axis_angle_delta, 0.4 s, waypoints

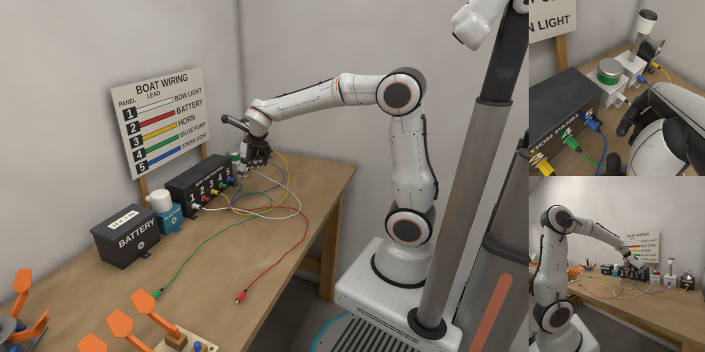R 663 46 913, 18 28 -94, 50 -85 -16, 15, tips 24 41 155, 25 93 157, 9 61 105, -14 57 94, -30 56 85. Base. Camera -109 814 1459, 58 -67 -46, -77 -64 -3

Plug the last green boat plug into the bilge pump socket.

position: -5.3 14.0 0.1; rotation: 0.04 -0.09 0.99 20.0; gripper: 1.5; thumb: 0.0 0.0 0.0; index: 0.0 0.0 0.0; middle: 0.0 0.0 0.0; ring: 0.0 0.0 0.0; little: 0.0 0.0 0.0
base: 0.0 0.0 0.0
